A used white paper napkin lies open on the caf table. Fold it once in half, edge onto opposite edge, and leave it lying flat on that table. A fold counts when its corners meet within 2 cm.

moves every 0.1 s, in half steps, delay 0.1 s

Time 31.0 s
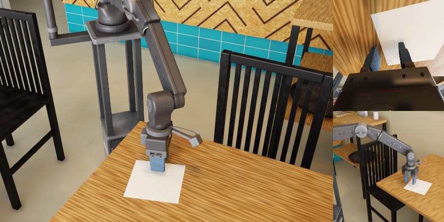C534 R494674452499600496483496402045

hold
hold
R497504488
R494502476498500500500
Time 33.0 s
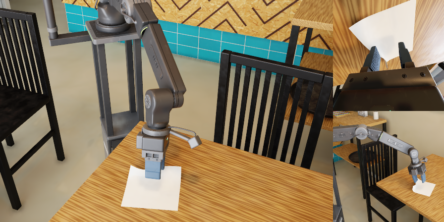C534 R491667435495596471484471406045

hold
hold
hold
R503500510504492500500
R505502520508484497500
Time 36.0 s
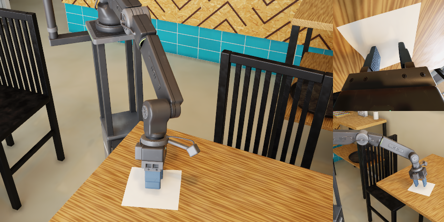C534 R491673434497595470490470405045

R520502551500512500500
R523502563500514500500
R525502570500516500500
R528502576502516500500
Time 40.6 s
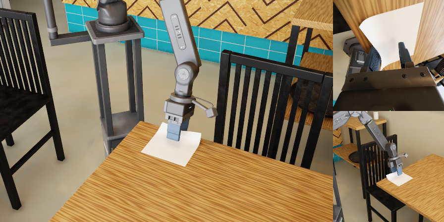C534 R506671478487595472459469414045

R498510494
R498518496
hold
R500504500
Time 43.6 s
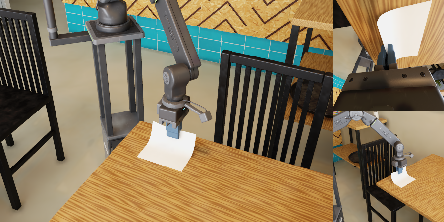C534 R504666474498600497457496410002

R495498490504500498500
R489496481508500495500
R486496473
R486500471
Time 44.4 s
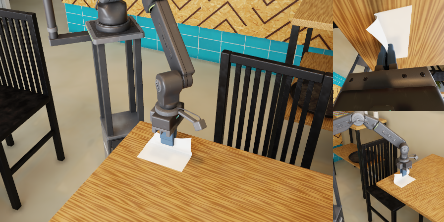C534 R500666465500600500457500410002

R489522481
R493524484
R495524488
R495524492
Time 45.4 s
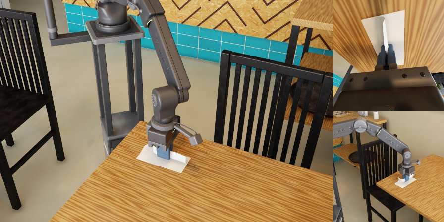C534 R497674460500600500457500410002

R500500500500500500540
R500500500500500500540
R500500500500500500540
R500500500500500500540
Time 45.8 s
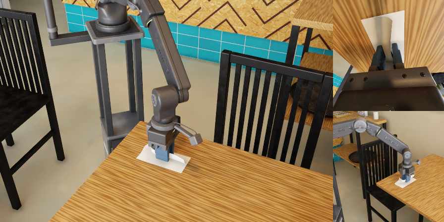C534 R497674460500600500457500410024

R500500500500500500540
R500500500500500500540
R500500500500500500533
hold
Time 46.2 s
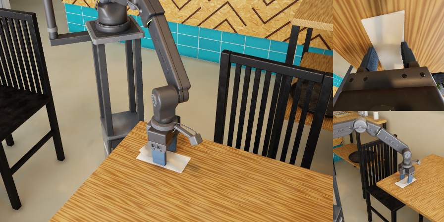C534 R497674460500600500457500410060

hold
hold
hold
hold
R500492500500500500514
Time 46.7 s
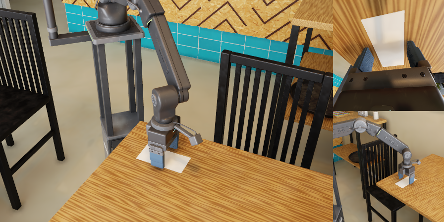C534 R497674460500600500457500410080

R500476502
R500458506
R499442510
R497432520
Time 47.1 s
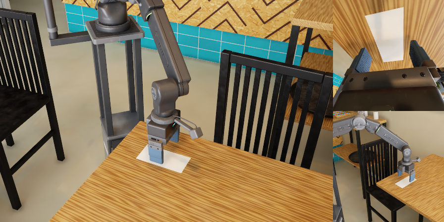C534 R497668461500600500457500410094

R494424532
R493426545
R492430553
R492442557
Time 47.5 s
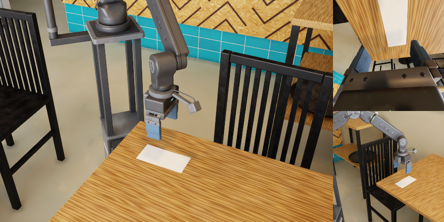C534 R496652469500600500457500410094

R492454553
R491466547
R495474536
R498484524
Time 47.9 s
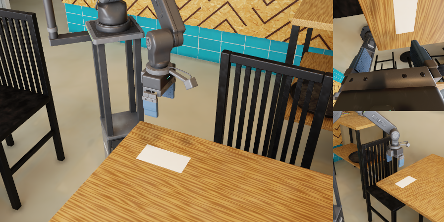C534 R494643479500600500457500410094

R499494510
hold
hold
hold
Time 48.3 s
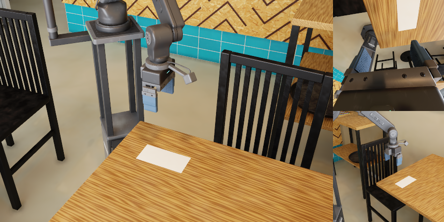C534 R494641481500600500457500410094

hold
hold
hold
hold
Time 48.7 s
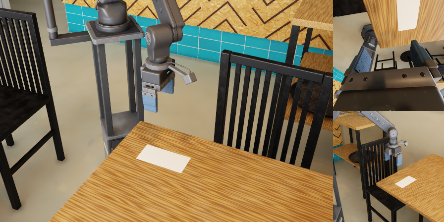C534 R494641481500600500457500410094

hold
hold
hold
hold
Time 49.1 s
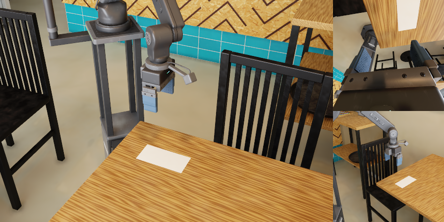C534 R494641481500600500457500410094

done
